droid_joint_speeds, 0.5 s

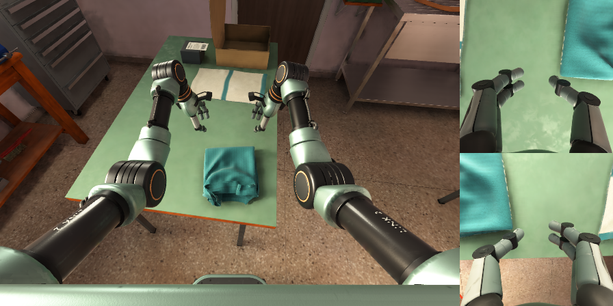R joints 47 -7 58 12 -95 9, 670 -100 106, 14 31 -94, 99 -6 13, 39, tips 0 -29 146, 12 28 147, -12 28 147. L joints 48 -7 57 12 -96 8, 670 99 107, 13 -31 -94, -99 -3 -13, 40, tips 0 29 146, 12 -28 147, -12 -28 147. Torso joints 698. Base. Head 0 54. Camera 127 0 669, 58 0 -81, 0 -100 0

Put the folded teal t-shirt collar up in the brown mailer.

[-0.03, -0.05, -0.06, -0.06, -0.07, 0.01, 0.74, 0.000, 0.005, -0.001, 0.000, -0.005, -0.001, 0.000, -0.004, -0.001, -0.05, -0.06, -0.01, -0.08, -0.09, 0.01, 0.74, 0.000, -0.005, -0.001, 0.000, 0.003, -0.001, 0.000, 0.005, -0.001, 0.000, 0.000, 0.000, 0.000, 0.00, 0.00]
